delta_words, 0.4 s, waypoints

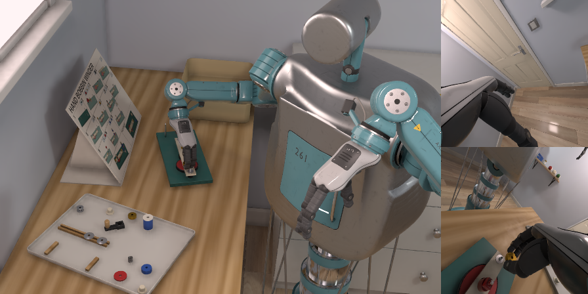R -49 1113 1595, 0 100 0, 28 0 -96, 16, tips 16 31 124, 23 61 125, 6 63 125. L 215 684 839, 0 100 0, 76 0 65, 96, tips 15 12 123, 21 -106 124, 4 -106 125. Base. Camera 1188, 3 55 83, 100 -5 0

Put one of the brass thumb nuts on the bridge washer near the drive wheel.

R right 11 down 8 away 6 tipright 1 close 15t502525491i498488496m500487494 L right 0 B500500500
